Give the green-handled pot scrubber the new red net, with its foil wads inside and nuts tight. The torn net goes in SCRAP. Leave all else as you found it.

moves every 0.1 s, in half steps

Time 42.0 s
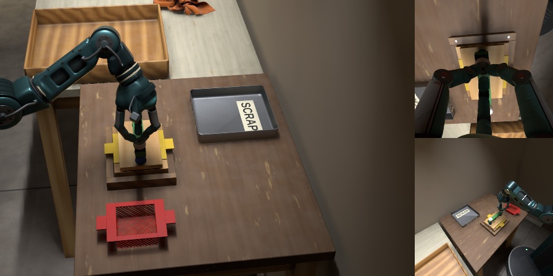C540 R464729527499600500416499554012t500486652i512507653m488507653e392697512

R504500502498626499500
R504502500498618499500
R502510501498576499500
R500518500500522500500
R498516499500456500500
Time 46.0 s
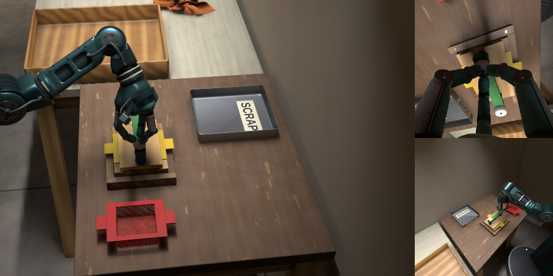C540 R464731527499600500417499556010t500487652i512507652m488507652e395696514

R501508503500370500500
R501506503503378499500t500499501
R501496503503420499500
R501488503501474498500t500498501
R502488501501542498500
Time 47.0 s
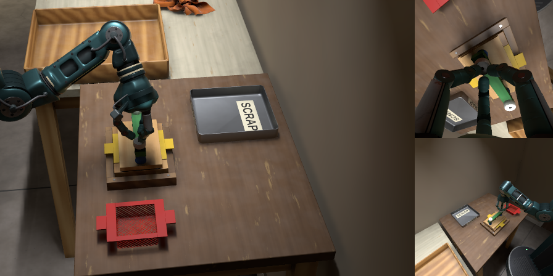C540 R464729527500600501447499585011t500486653i512507652m488507652e397695515

R502510501498576499500
R500518500498522499500
R498516499500456500500
R499508502502404501500
R499508502501378503500t500499500
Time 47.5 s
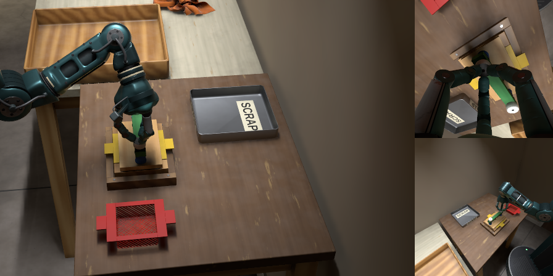C540 R464731527500600500432500573011t500487652i512507652m488507652e397694516

R499508502500372500500
R499508502500370500500
R500506500501378498500t500498501
R502496501501420498500
R502486501501476498500
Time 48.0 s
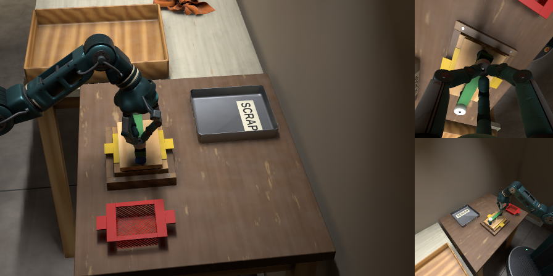C540 R464730527500600499400499492011t500486652i512507652m488507652e389699508

R504486502500542500500
R501494503502592501500t500501500
R499498502500618500500
R499498502499624497500
R502498501498626499500
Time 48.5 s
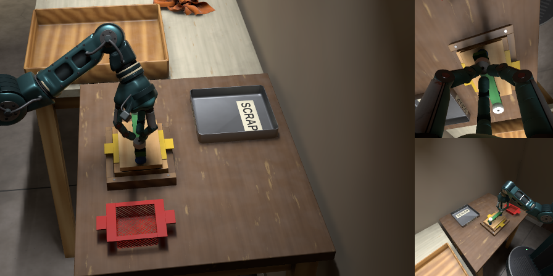C540 R464729528500600500429500571011t500487653i512507652m488507652e394696514

R502502501498618499500
R504510500498576499500
R502520501500522500500
R500516500502456501500
R497508501502406501500t500499500
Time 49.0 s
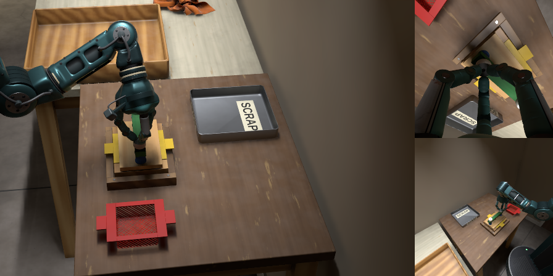C540 R464731527500600500448500586011t500487652i512507652m488507652e399693517

R497508501500378500500
R499508502500372500500
R500508500500370500500i500500501
R500508500500380500500
R502506501501420498500t500498501
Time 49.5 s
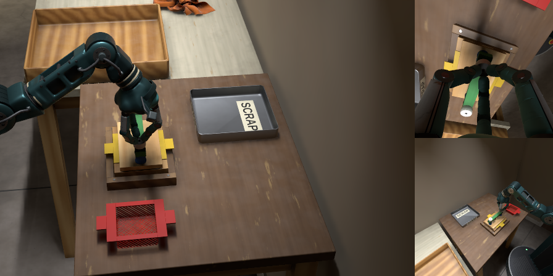C540 R464731527499600499400499498010t500487652i512507652m489507652e390699509

Ri500500501
Rm499501501
Rt500498501
hold
R502496501t500498501
R502488501500506500500
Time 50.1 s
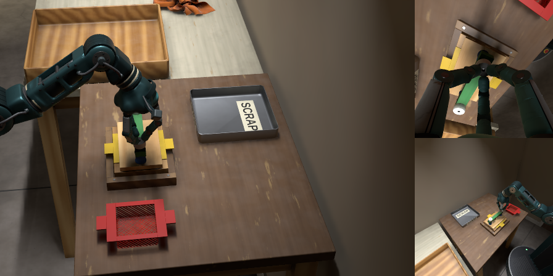C540 R464731527500600500400500491011t500486652i512507652m488507652e389699508

R502488501500548500500t500500501
R501492503500594500500t500501500
R499498502500620500500i500500499
R501498503499624497500t500501499
R502500501498626499500
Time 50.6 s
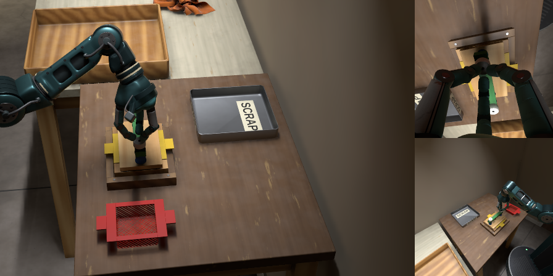C540 R464729528499600500422499563011t500486653i512507652m488507653e394696514

R502502501498616499500
R503512499500576500500
R501520498500522500500
R500518500500456500500
R497512501500404500500
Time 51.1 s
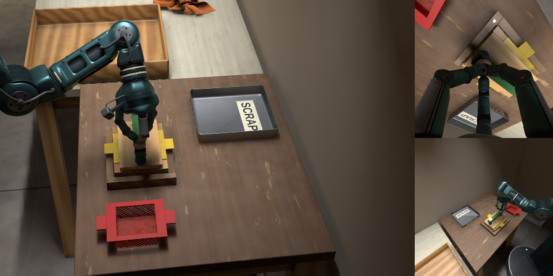C540 R464731527500600500464500593010t500487652i512507652m488507652e399693517

R497512501499376502500
R498512499499372502500i500500501
R498510499500372500500t500499501
R500508500500380500500
R500498500501420498500
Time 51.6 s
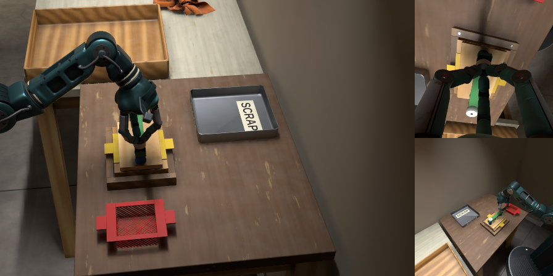C540 R464731527499600500400499506010t500487652i512507652m489507652e390699509

R502488501501474498500t500498501
R502486501500540500500
R501490503500592500500t500500499
R499498502500620500500t500501500
R501498503501626498500t500501500
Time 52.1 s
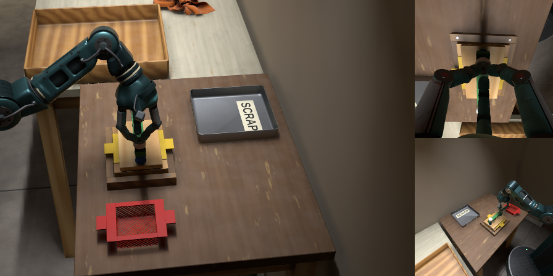C540 R464729527499600500410499544011t500486652i512507653m488507653e392697512

R502500501498626499500
R503502499498618499500
R503512499498576499500
R502522501500522500500
R499518502500456500500
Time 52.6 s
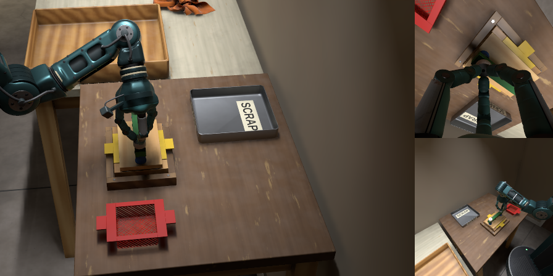C540 R464730527500600500466500594011t500487653i512507653m488507653e401692518

R497512501502404501500
R497512501499376502500
R500512500499372502500
R500512500500372500500t500499500
R500510500502380501500i501501500
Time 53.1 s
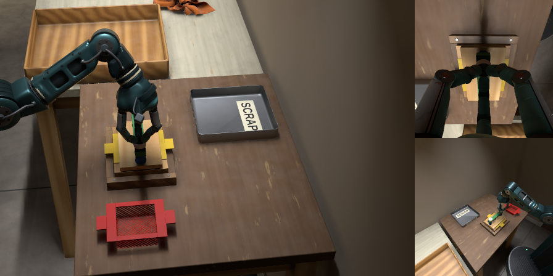C540 R464731527499600500403499526010t500487652i511507652m488507652e391698511

R499498502503420499500
R502488501501474498500
R502486501501542498500
R502492501500594500500
R499498502500620500500
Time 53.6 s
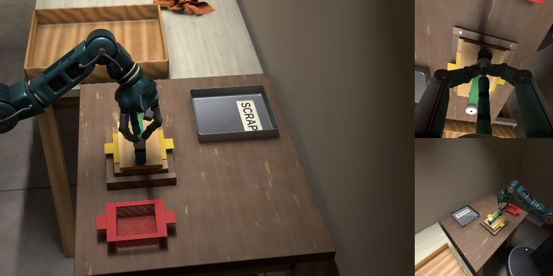C540 R464729527499600500403499524012t500486652i512507652m488507653e391698510

R501498503498624499500
R502498501498624499500
R502500501498618499500
R502512501498576499500
R502522501500522500500
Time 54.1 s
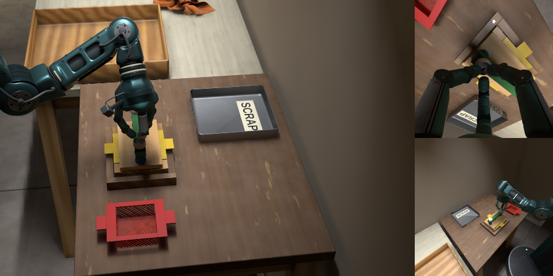C540 R464730528500600500466500594012t500486652i512507652m488507653e401692518

R498518499502456501500
R498512499502404501500i499500500
R498512499499378502500
R500512500500372500500
R500512500500370500500t500500501
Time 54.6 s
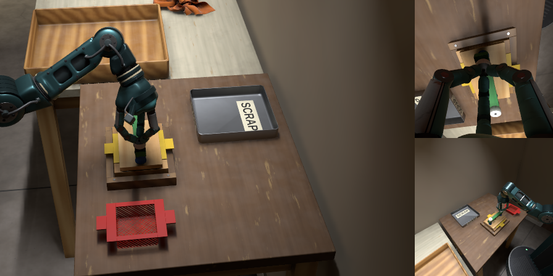C540 R464731528499600500412499547010t500487652i512507652m489507652e393697512

R498510499500378500500i500500501
R500510500501420498500
hold
Rt500498501
hold
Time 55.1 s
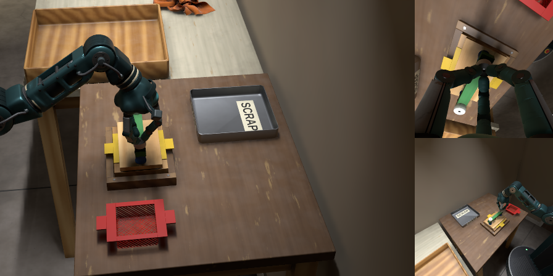C540 R464731527500600500400500492009t500488652i511507652m489507652e389699508

Rt500495501i503502501m496502501
R499500502t500488501i509505501m491505501
R499492502500502500500t500480500i516509500m484509500
R502490501500520500500t500481500i517510500m486508500
R503494499500540500500t500493500i508504500m493504500
R500498500500552500500t500501500i501501500m499501500
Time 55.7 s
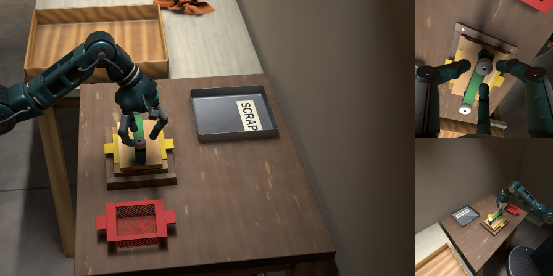C540 R464729527500600500400500506046t500467652i527516652m474515652e390699509

R499502502500556500500t500504500
R500502500500556500500i498499500
R502504501498556499500
R500508500498556499500
R500510500500552500500
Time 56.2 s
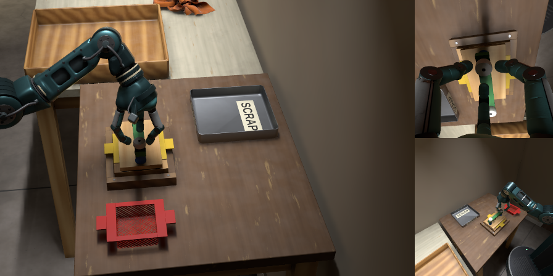C540 R464730527500600500413500549041t500471653i525514652m475515652e393697513

R500512500500534500500
R500512500
R500510500
R500506500
hold
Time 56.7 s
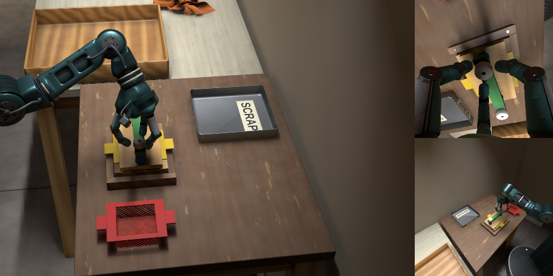C540 R464733527500600500424500565041t500471653i525514652m475515652e394697514

hold
hold
R499502502t500505500i496498500m504498500
R497504501
Rt500505500i496497500m504498500
R500500500500498500500t500505500i496497500m504497500
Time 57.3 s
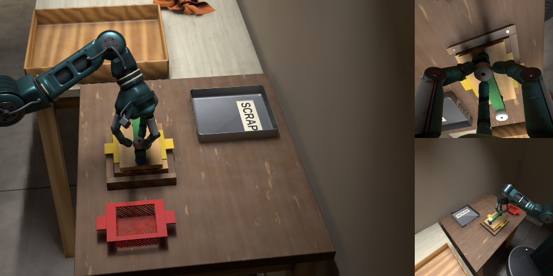C540 R464733528500600500424500565032t500476653i521512653m479512652e393697514

R500500500t500501500i496497500m504498500
R500500500500492500500t500499500i496497500m504497500
R500500500500466500500i500500499m504497500
R500500500500436500500m505497500
R500500500500418500500t500504499i496498499m503498499
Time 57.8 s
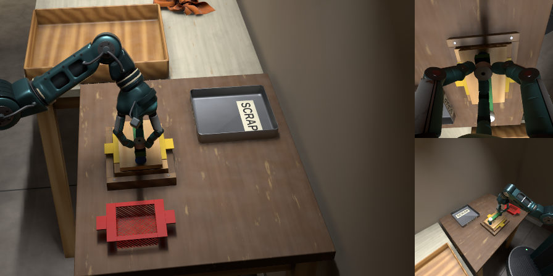C540 R464733528500600500408500538028t500475653i520511652m484509653e391698512

R500500500500418500500t500508497i490494496m507496496
R501496498501440498500t500512496i485491494m512493493
R501492498503464499500t500512495i484491492m513493492
R502490501t500509496i486492493m510494494
R502492501500496500500t500508497i488493495m508495496
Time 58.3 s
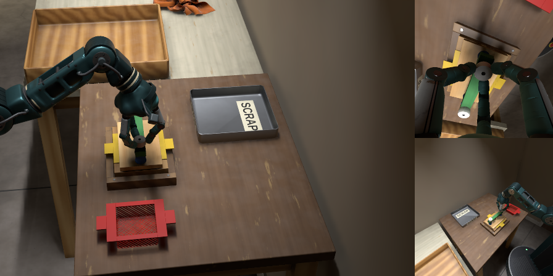C540 R464732528500600500400500501024t500477652i518511653m485509651e388700508

R500494500m507496497
Ri487493494m509495496
Rt500510496i485492493m510494495
R500500500t500508497i488494495m508496497
R498498499
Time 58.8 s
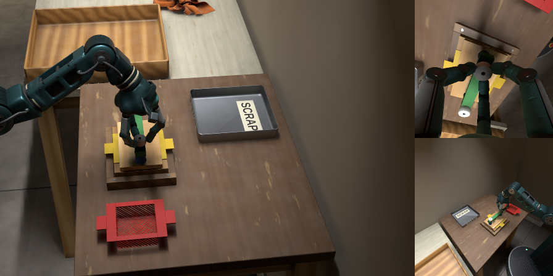C540 R464731528500600500400500501025t500477653i518510653m484509652e388699508

R493488495
R484480487500504500500i488494494m508496496
R463492470500508500500
R440512452499514502500
R421532435499516502500
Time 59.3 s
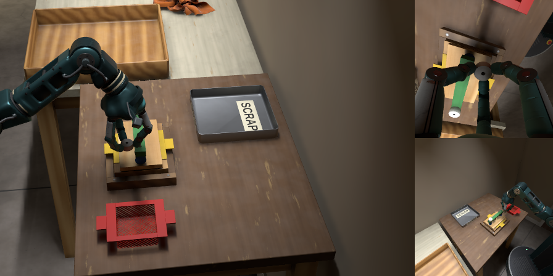C540 R455731520500600500400500508025t500477653i518510653m485509652e382702506

R413544428500518500500
R420566432500512500500
R435582447500506500500
R461590469
R482586486
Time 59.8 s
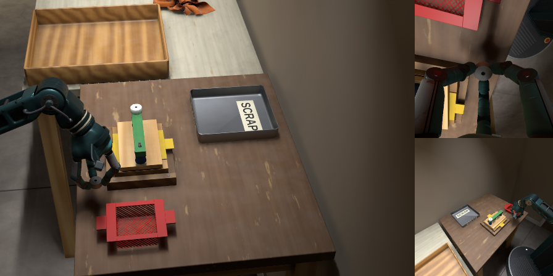C540 R439750507500600501401500515025t500477653i518510653m485509652e359705498

R495568496i487494493
R498548499t500510496i485493493m509495496
R500530500t500509496i487494494m508496496
R500522500t500508497i488494495m507496497
R500512500i488494495
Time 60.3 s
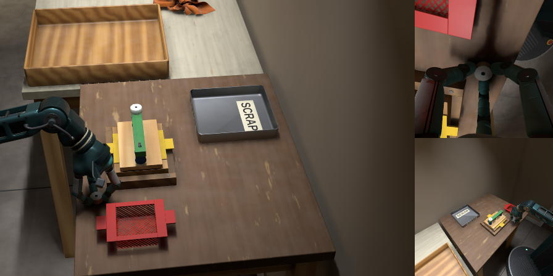C540 R439760507500600500401500515025t500477653i518510652m484509652e356705498

Ri487494494
Ri487494494
Ri487494494
Rt500506498i490496496m505497498
Rt500502499i497498499m502499499
Rt500499500i501500500m499500500
Rt500499500i501501500m499501500
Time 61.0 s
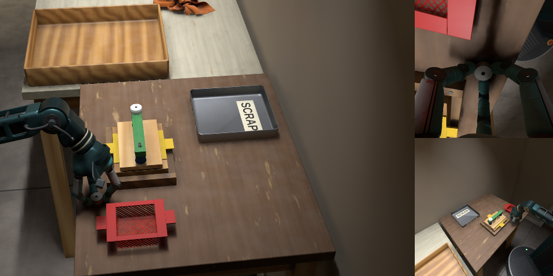C540 R439760507500600500401500515026t500476653i519511653m484509652e356705498

Rt500498500i501501500m498501500
Rt500498500i502501500m498501500
Rt500495500i505503500m494504500
Ri505503500m493504500
Rt500498500
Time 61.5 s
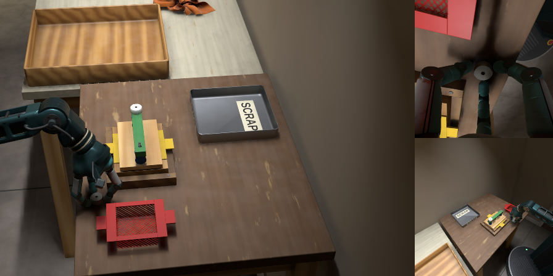C540 R439760507500600500401500515038t500471653i523514653m478513652e356705498

hold
Rm498501500
hold
R500496500
R500476500
R502448501500502500500
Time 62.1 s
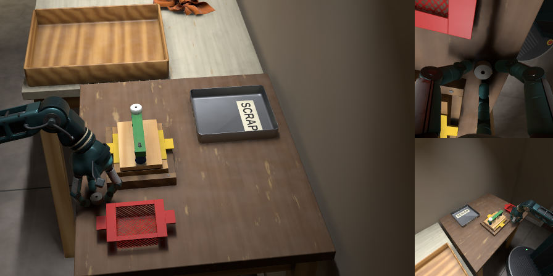C540 R439760507500600500401500515042t500471653i525514653m475515652e356705498

R504414506
R507394514500504500500
R517394542499510502500
R533406572499518502500
R544424598499524502500
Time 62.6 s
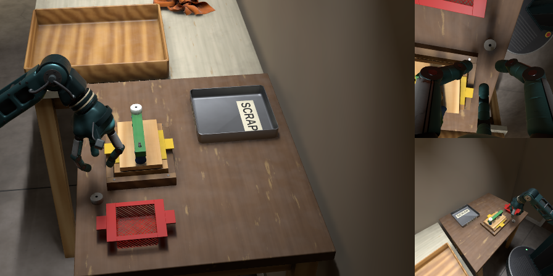C540 R442734514500600500403500522042t500471653i525515653m475515652e368705501

R550440611499530502500
R548456619500540500500
R547468623500548500500
R542484625502558501500
R538496624502564501500
